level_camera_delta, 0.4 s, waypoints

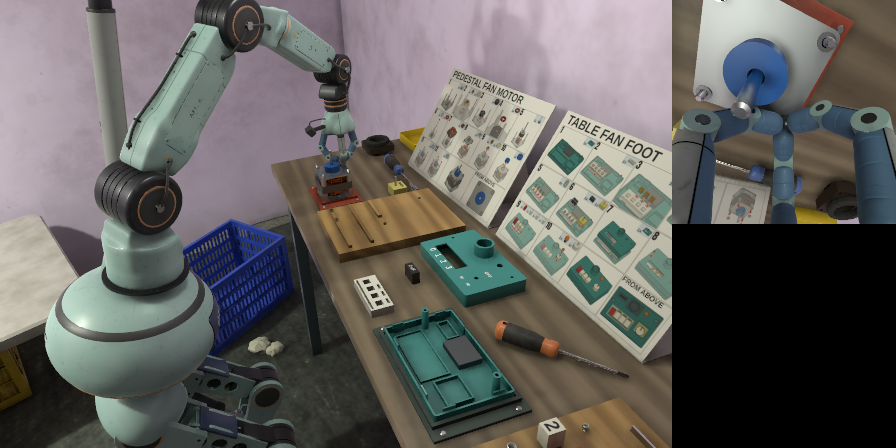R -37 551 1290, 0 100 0, -15 0 99, 6, tips 0 -10 133, 11 6 133, -9 4 133. Base. Camera 633, -5 50 87, 100 9 0

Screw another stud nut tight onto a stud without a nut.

R500500501500427500504t500500500i500501500m499501500 B500500500
